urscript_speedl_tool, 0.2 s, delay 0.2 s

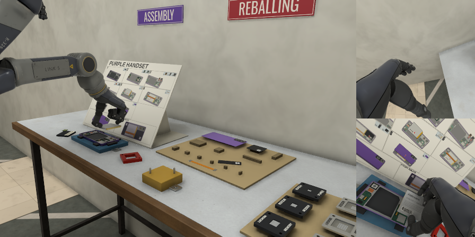R -226 267 908, -12 99 5, 70 5 71, 33, tips 15 14 110, 16 79 110, 7 45 63, -10 42 56, -22 42 51. L -609 -110 1266, 0 100 0, -40 0 -92, 96, tips 15 12 123, 21 -106 124, 4 -106 125, -13 -107 122, -28 -104 102. Base. Camera 335, 0 25 97, 100 -1 0

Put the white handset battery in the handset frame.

speedl(in_tool([0.095, -0.014, 0.093, 0.06, -0.02, -0.02]), a=5) # right
rq_move(209) # right
set_thumb([0.000, 0.000, 0.000]) # right
set_index([0.000, 0.000, 0.000]) # right
set_middle([0.000, 0.000, 0.000]) # right
set_ring([0.000, 0.000, 0.000]) # right
set_little([0.000, 0.000, 0.000]) # right
speedl(in_tool([0.000, 0.000, 0.000, 0.00, 0.00, 0.00]), a=5) # left
rq_move(0) # left
set_thumb([0.000, 0.000, 0.000]) # left
set_index([0.000, 0.000, 0.000]) # left
set_middle([0.000, 0.000, 0.000]) # left
set_ring([0.000, 0.000, 0.000]) # left
set_little([0.000, 0.000, 0.000]) # left
set_base([0.000, 0.000, 0.00])
